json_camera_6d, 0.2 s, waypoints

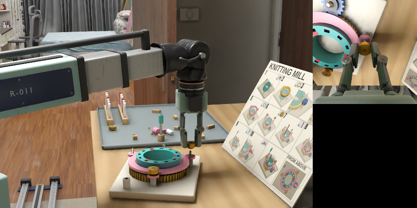R 90 96 1198, 1 97 25, 98 -6 19, 24. Base. Camera 479, -1 -97 -24
{"arm": {"position": [0.090, 0.096, 1.198], "rotation": [-0.196, -0.240, 0.951, 0.981, -0.057, 0.188], "gripper": 0.024}, "base": [0.000, 0.000, 0.000]}

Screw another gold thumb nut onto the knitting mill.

{"arm": {"position": [0.089, 0.099, 1.200], "rotation": [-0.195, -0.240, 0.951, 0.981, -0.057, 0.187], "gripper": 0.000}, "base": [0.000, 0.000, 0.000]}
